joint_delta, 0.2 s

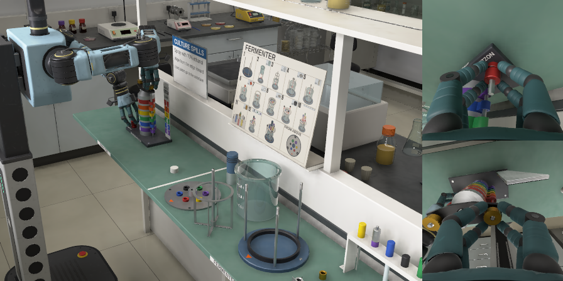R joints 95 11 -92 81 -85 90 -13, 480 12 250, 0 -1 -100, -13 -99 1, 14, tips 19 -15 131, 19 15 131, -19 15 131, -19 -15 131. L joints 72 54 -105 107 -112 46 106, 452 160 42, 19 -28 -94, 69 72 -8, 14, tips 18 15 131, 19 -15 131, -19 -15 131, -19 15 131. Torso joints 758. Base. Camera -371 -1920 925, 47 79 -41, 86 -51 0

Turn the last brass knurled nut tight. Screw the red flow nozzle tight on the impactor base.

R493500508500490505126501t500499500i500501500m500501500r500500500 L453507556500490521858500t500501500i500500501m500499500r500500500 B500500500
